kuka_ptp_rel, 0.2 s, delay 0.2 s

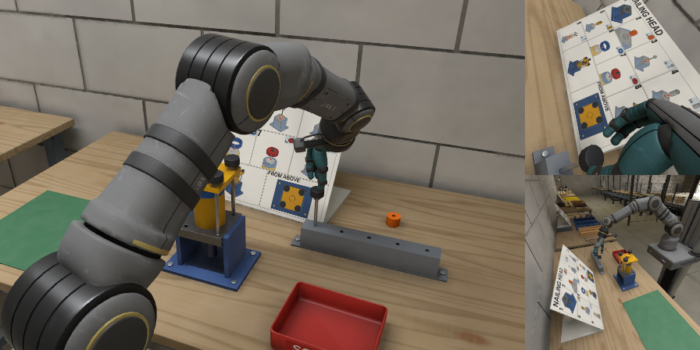R joints 17 43 4 74 37 41 -71, 626 -57 158, 2 -1 -100, 85 53 1, 35, tips 13 15 105, 20 63 106, 5 64 106. Torso joints 567. Base. Camera -174 -268 605, 82 33 -47, 38 -92 0

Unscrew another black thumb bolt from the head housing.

PTP_REL {A1 -8.11, A2 -6.30, A3 -6.60, A4 7.73, A5 -2.52, A6 -7.50, A7 16.42}
GRIP(38.8)
